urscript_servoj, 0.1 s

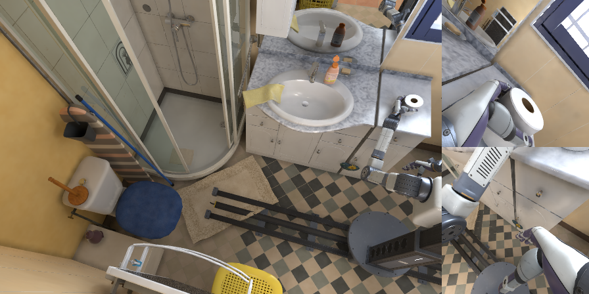R joints 10 -2 -42 126 -157 110 -132, 293 85 805, -53 31 -79, 83 36 -42, 96, tips 15 -12 123, 21 106 124, 4 106 125, -13 107 122, -28 104 102. L joints 23 12 -4 95 36 -35 67, 709 170 938, 56 -82 -12, -82 -57 0, 89, tips 15 12 122, 21 -91 126, 4 -92 126, -13 -92 122, -28 -90 109. Torso joints 615. Base. Camera -627 813 2524, 40 21 -89, 33 -94 -8
servoj([0.1740, -0.0398, -0.7287, 2.2049, -2.7400, 1.9281, -2.3124]) # right
rq_move(0) # right
set_thumb([0.015, -0.012, 0.123]) # right
set_index([0.021, 0.106, 0.124]) # right
set_middle([0.004, 0.106, 0.125]) # right
set_ring([-0.013, 0.107, 0.122]) # right
set_little([-0.028, 0.104, 0.102]) # right
servoj([0.4069, 0.2140, -0.0738, 1.6613, 0.6328, -0.6116, 1.1623]) # left
rq_move(20) # left
set_thumb([0.015, 0.012, 0.122]) # left
set_index([0.021, -0.091, 0.126]) # left
set_middle([0.004, -0.092, 0.126]) # left
set_ring([-0.013, -0.092, 0.122]) # left
set_little([-0.028, -0.090, 0.109]) # left
set_torso([0.615])
set_base([0.000, 0.000, 0.0000])

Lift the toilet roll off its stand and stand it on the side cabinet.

servoj([0.1746, -0.0401, -0.7281, 2.2035, -2.7394, 1.9277, -2.3128]) # right
servoj([0.3998, 0.2164, -0.0787, 1.6477, 0.6441, -0.5923, 1.1513]) # left
rq_move(58) # left
set_thumb([0.013, 0.005, 0.123]) # left
set_index([0.021, -0.082, 0.126]) # left
set_middle([0.005, -0.086, 0.126]) # left
set_ring([-0.012, -0.089, 0.122]) # left
set_little([-0.027, -0.088, 0.110]) # left
set_base([0.000, 0.000, 0.0001])
